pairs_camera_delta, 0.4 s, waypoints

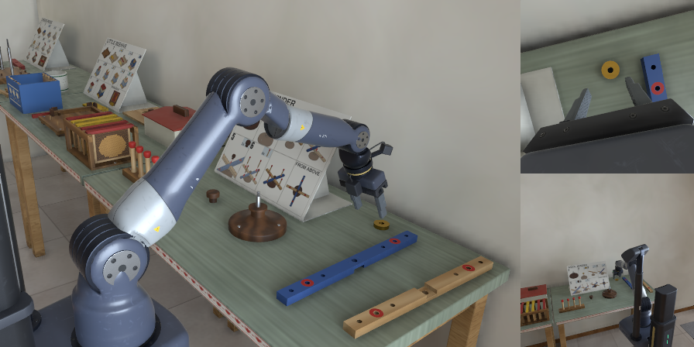R 278 88 1296, 32 78 54, 66 23 -72, 66. Base. Camera 625, 3 -92 -38

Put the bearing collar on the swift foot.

position x=+32 y=+13 z=+23 rotation rx=+5.0 ry=+5.6 rz=+2.8 | base forward=+0 left=+0 turn_left=+0.0
